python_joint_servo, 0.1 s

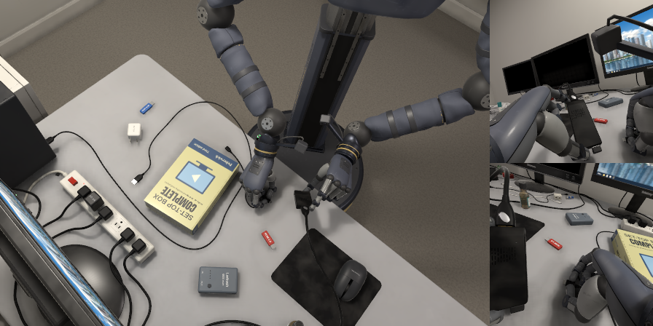R joints -4 28 -43 91 152 44 -72, 426 -161 -1, 25 34 -91, 85 -53 4, 0, tips 18 34 107, 19 55 108, 6 44 68, -10 41 60, -21 40 54. L joints 20 17 -91 74 -81 -59 149, 429 -56 71, 60 -52 -61, -74 -6 -67, 61, tips 15 5 124, 15 -97 125, 7 -45 63, -10 -43 56, -22 -42 51. Torso joints 829. Base. Camera 880 -230 1028, -48 0 -88, -14 99 7
right.servo_j([-0.070, 0.483, -0.756, 1.595, 2.647, 0.775, -1.259])
right.gripper.move(0.000)
right.move_thumb(0.018, 0.034, 0.107)
right.move_index(0.019, 0.055, 0.108)
right.move_middle(0.006, 0.044, 0.068)
right.move_ring(-0.010, 0.041, 0.060)
right.move_little(-0.021, 0.040, 0.054)
left.servo_j([0.357, 0.295, -1.596, 1.291, -1.417, -1.033, 2.601])
left.gripper.move(0.061)
left.move_thumb(0.015, 0.005, 0.124)
left.move_index(0.015, -0.097, 0.125)
left.move_middle(0.007, -0.045, 0.063)
left.move_ring(-0.010, -0.043, 0.056)
left.move_little(-0.022, -0.042, 0.051)
torso.move(0.829)
base.move(0.000, 0.000, 0.000)

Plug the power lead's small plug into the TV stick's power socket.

right.servo_j([-0.071, 0.491, -0.756, 1.618, 2.658, 0.790, -1.267])
right.move_thumb(0.018, 0.037, 0.105)
right.move_index(0.019, 0.051, 0.106)
right.move_middle(0.006, 0.044, 0.067)
left.servo_j([0.357, 0.295, -1.597, 1.291, -1.419, -1.034, 2.602])
left.gripper.move(0.046)
left.move_thumb(0.016, -0.029, 0.125)
left.move_index(0.017, -0.065, 0.125)
